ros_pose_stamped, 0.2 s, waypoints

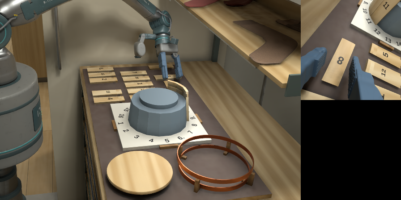R 664 175 64, 3 -66 -75, -97 -20 13, 49. Base. Camera 347 -1234 701, 16 87 -46, 99 -15 5
pose: {position: {x: 0.6641, y: 0.1750, z: 0.0636}, orientation: {x: 0.738, y: -0.574, z: 0.231, w: 0.270}}
gripper: {position: 0.0486}
base: {forward: 0.0000, left: 0.0000, turn_left: 0.000}

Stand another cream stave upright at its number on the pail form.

pose: {position: {x: 0.6633, y: 0.1767, z: 0.0610}, orientation: {x: 0.705, y: -0.617, z: 0.214, w: 0.275}}
